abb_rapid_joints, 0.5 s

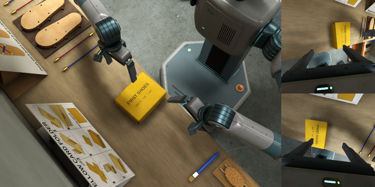R joints 100 43 -74 109 -72 100 -109, 541 -178 168, 0 17 -99, -1 -99 -17, 128. L joints 93 48 -71 117 111 -79 71, 513 117 150, -1 -50 -87, -1 -87 50, 128. Torso joints 528. Base. Camera 935 269 1414, -28 -24 -93, -67 75 1
T_ROB_R: MoveAbsJ [99.6,43.0,-73.7,109.3,-71.7,99.5,-109.0], vmax, fine, tool0;
T_ROB_R: g_MoveTo 128.0;
T_ROB_L: MoveAbsJ [93.0,48.1,-71.4,117.4,111.3,-79.1,71.4], vmax, fine, tool0;
T_ROB_L: g_MoveTo 128.0;
Set_torso [528.2];
Set_base [0.0,0.0,0.0];

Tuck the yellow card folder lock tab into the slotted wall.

Stop;
